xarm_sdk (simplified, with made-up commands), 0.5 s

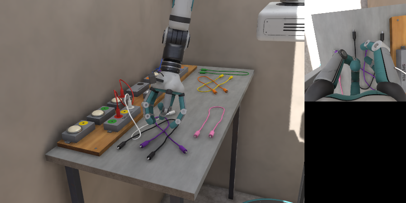R 400 365 85, 5 42 -91, 50 -79 -34, 26, tips 0 7 128, 33 -11 147, 20 28 147, 12 -17 93, -33 -10 147. Base. Camera 78 1074 473, 41 -83 -38, -91 -42 -5
arm.set_servo_cartesian([400.3, 365.1, 85.0, -159.3, -14.5, 26.9])
arm.set_gripper_position(139)
arm.move_thumb(0.0, 7.1, 127.8)
arm.move_index(32.9, -10.8, 146.7)
arm.move_middle(20.4, 28.1, 146.7)
arm.move_ring(12.5, -17.0, 92.8)
arm.move_little(-32.9, -10.5, 146.8)
base.move(0.0, 0.0, 0.0)

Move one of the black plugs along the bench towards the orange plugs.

arm.set_servo_cartesian([400.4, 365.2, 84.8, -159.3, -14.5, 26.9])
arm.set_gripper_position(213)
arm.move_thumb(0.0, 28.1, 104.8)
arm.move_index(33.0, -10.6, 146.1)
arm.move_middle(20.6, 28.1, 146.6)
arm.move_ring(12.3, -16.6, 93.0)
arm.move_little(-33.2, -10.4, 146.8)
